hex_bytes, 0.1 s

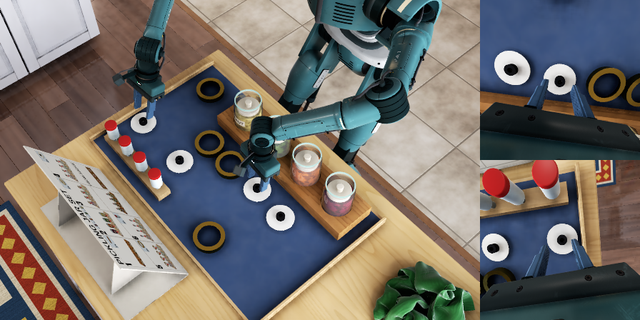R -312 1425 1111, -19 96 -20, -70 1 71, 44. L 12 1434 873, -7 100 -5, -59 0 81, 44. Base. Camera 1497, -2 84 55, 100 2 0

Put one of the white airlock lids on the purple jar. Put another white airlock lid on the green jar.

80F80C8377D57E982698F8067FB80F8008008009A0800800800
